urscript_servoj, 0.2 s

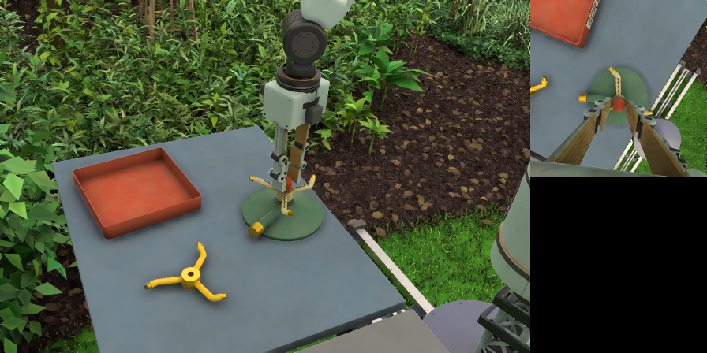R joints -50 39 115 0 26 -136, 478 526 113, 0 0 -100, 9 -100 0, 40. Torso joints 154. Base. Camera -197 1253 833, 58 -56 -59, -66 -75 7
servoj([-0.8657, 0.6879, 2.0043, -0.0022, 0.4508, -2.3665])
rq_move(198)
set_torso([0.154])
set_base([0.000, 0.000, 0.0000])

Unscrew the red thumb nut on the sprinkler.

servoj([-0.8667, 0.6866, 2.0114, -0.0069, 0.4367, -1.9946])
set_base([0.000, 0.000, -0.0002])
